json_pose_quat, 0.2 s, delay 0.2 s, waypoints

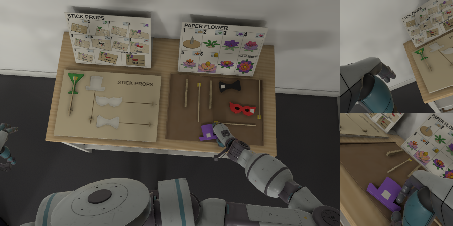R 363 -465 8, -1 0 -100, 99 15 -1, 11, tips 24 36 134, 26 81 135, 9 54 93. L 403 465 271, 0 0 -100, -100 0 0, 119, tips 21 14 152, 30 -130 154, 6 -130 154. Base. Camera 162 -167 1504, 23 -4 -97, -13 -99 1
{"right": {"position": [0.363, -0.465, 0.008], "rotation": [0.004, -0.654, -0.757, 0.002], "gripper": 0.011, "thumb": [0.024, 0.036, 0.134], "index": [0.026, 0.081, 0.135], "middle": [0.009, 0.054, 0.093]}, "left": {"position": [0.403, 0.465, 0.271], "rotation": [0.002, -0.707, 0.708, 0.001], "gripper": 0.119, "thumb": [0.021, 0.014, 0.152], "index": [0.030, -0.130, 0.154], "middle": [0.006, -0.130, 0.154]}, "base": [0.000, 0.000, 0.000]}

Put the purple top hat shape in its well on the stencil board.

{"right": {"position": [0.363, -0.465, 0.009], "gripper": 0.003, "thumb": [0.024, 0.041, 0.134], "index": [0.027, 0.075, 0.135]}, "left": {"position": [0.404, 0.465, 0.271], "rotation": [0.000, -0.707, 0.707, 0.000]}}
